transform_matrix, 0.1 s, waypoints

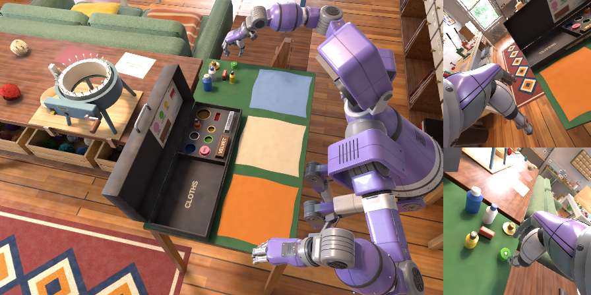R 596 -435 89, 0 0 -100, 100 -8 0, 42, tips 15 18 124, 24 75 126, 6 75 126, -10 40 66. L 325 482 208, 0 0 -100, -100 0 0, 96, tips 15 12 123, 21 -106 124, 4 -106 125, -13 -107 122. Base. Camera 401 717 1096, 13 -53 -84, -98 -18 -4
right matrix: 0.085 0.996 -0.005 0.596 0.996 -0.085 0.000 -0.435 0.000 -0.005 -1.000 0.089; gripper: 0.042; thumb: 0.015 0.018 0.124; index: 0.024 0.075 0.126; middle: 0.006 0.075 0.126; ring: -0.010 0.040 0.066
left matrix: 0.000 -1.000 0.001 0.325 -1.000 0.000 0.000 0.482 0.000 -0.001 -1.000 0.208; gripper: 0.096; thumb: 0.015 0.012 0.123; index: 0.021 -0.106 0.124; middle: 0.004 -0.106 0.125; ring: -0.013 -0.107 0.122
base: 0.000 0.000 0.000

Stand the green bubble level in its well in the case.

right matrix: 0.085 0.996 -0.003 0.596 0.996 -0.085 -0.002 -0.438 -0.002 -0.003 -1.000 0.056; gripper: 0.041; thumb: 0.015 0.019 0.124; middle: 0.006 0.075 0.125; ring: -0.010 0.041 0.065
left matrix: 0.000 -1.000 0.000 0.325 -1.000 0.000 0.000 0.482 0.000 0.000 -1.000 0.208
base: 0.001 0.001 0.000
